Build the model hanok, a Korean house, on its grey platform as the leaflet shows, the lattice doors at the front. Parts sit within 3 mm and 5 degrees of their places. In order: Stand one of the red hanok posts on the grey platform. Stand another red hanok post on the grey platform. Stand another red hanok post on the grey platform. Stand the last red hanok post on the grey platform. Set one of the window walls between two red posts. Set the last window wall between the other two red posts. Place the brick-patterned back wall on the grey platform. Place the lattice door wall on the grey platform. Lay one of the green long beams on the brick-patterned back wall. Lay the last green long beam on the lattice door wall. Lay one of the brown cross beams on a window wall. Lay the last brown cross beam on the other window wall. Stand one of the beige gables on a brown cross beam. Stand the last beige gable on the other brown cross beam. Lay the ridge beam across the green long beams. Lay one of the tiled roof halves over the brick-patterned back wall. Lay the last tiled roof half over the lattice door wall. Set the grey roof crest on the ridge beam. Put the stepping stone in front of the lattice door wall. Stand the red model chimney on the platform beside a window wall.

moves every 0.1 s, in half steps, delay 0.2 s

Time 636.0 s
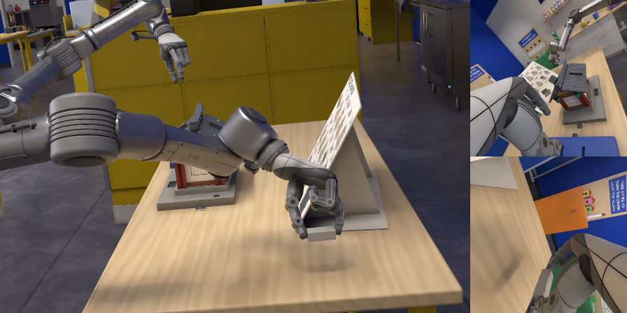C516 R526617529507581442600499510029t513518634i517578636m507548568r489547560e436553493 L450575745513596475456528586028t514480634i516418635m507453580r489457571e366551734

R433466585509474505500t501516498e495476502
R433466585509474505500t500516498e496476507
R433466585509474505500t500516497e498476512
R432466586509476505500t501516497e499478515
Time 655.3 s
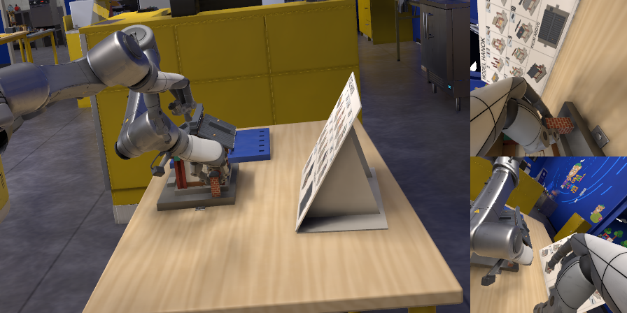C516 R463575579515596523552473581045t512509634i517593636m507547580r489544571e405535466 L475624633505578562400504504005t516465634i517435635m507452567r489453560e432545683

Lt503471488
L497502501t501485495i502515495
Lt500499500i500501500
Lt500501500i500499500
hold
Lt500500499i500500499
L497496501t500501500i500500499
Lt499504500i500496500m500500501
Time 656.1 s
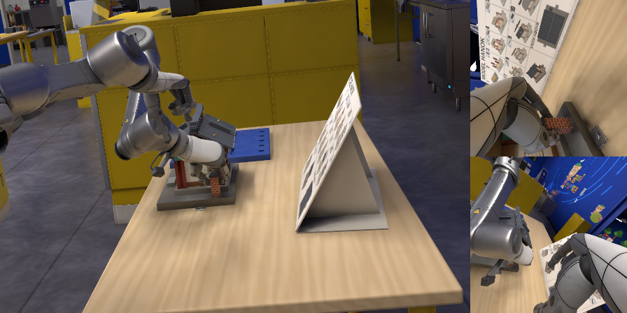C516 R463575579515596523552473581045t512509634i517593636m507547580r489544571e405535466 L475624633505578562400503504008t516467634i517433636m507452567r489453560e432545682

L499494502t499509500i500491500m500500502r500502505
Lt498511500i499488500m500501507r500503507
L497494501t498510500i499489500r500503507
L497486494m499500507r500501506
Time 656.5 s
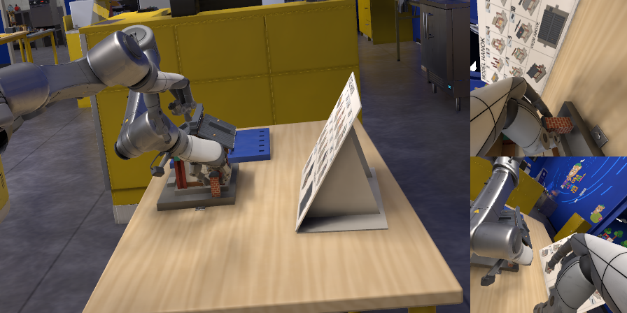C516 R463575579515596523552473581045t512509634i517593636m507547580r489544571e405535466 L475624633505579562400503504014t515471634i517429635m507452568r489454561e432545683

L497472480m499500506
L496454464e501472471
L494432447m500500503r500500501e500458457
L492412455496500500500e490450477
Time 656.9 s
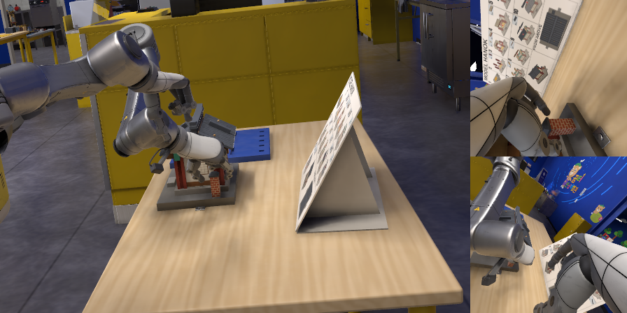C516 R463575579515596523552473581045t512509634i517593636m507547580r489544571e405535466 L475621632505579562400503504029t513481634i516418635m507453577r489457570e432544681

L490396481489500499500m500500501e474444511
L488388505486500502500e463444537
L487386511483500502500e458446541
L487386511483500502500e455448538
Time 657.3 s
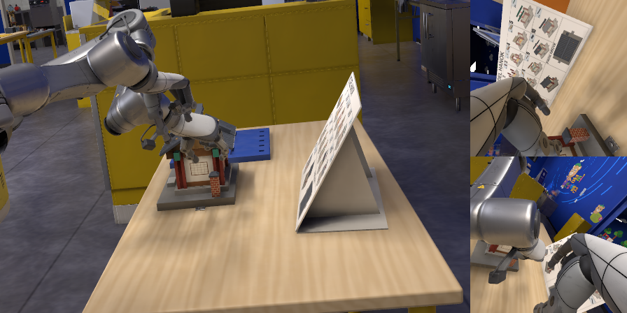C516 R463575579514596523552472581045t512509634i517593636m507547580r489544571e405535466 L474604623505581559400504504030t513481634i516418635m507453580r489457571e429533678

L488386510484500501500
L488388510484500501500
L490390511486498502500
L491408509487498502500
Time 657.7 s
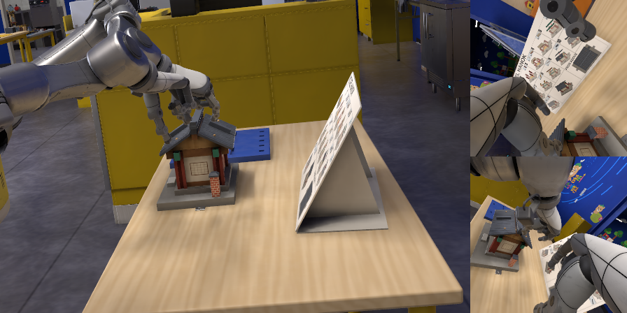C516 R463575579515596523552473581045t512509634i517593636m507547580r489544571e405535466 L472580625505587548400503504029t513481634i516418635m507453580r489457571e419521687

L492440507490500502500
L494470503
L498490504498500499500
hold
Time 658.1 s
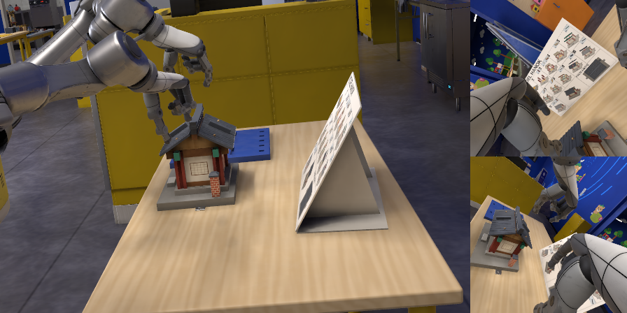C516 R463575579515596523552472581045t512509634i517593636m507547580r489544571e405535466 L470561626503592540400502503029t513481634i516418635m507453580r489457571e412515692

hold
hold
hold
L497498501
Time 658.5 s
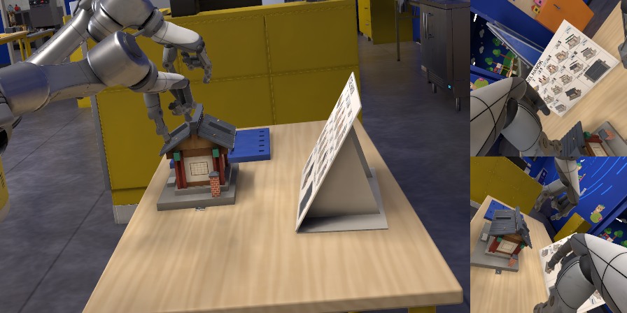C516 R463575579515596523552473581045t512509634i517593636m507547580r489544571e405535466 L470560626504592539400503503029t513481634i516418635m507453580r489457571e412515692

hold
hold
hold
hold
